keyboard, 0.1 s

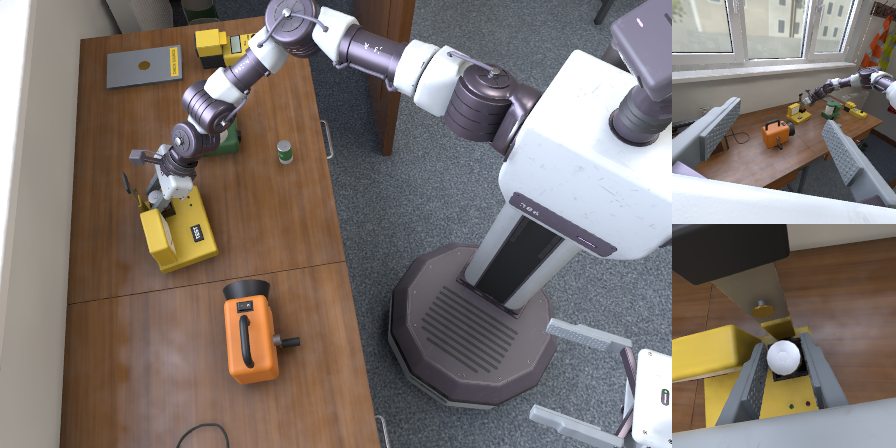R -414 1061 559, -59 78 -23, -36 0 93, 38. L 248 646 119, -92 11 37, 38 19 90, 104. Camera 1138, -1 90 43, 100 1 0

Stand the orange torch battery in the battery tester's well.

R> w1 z3
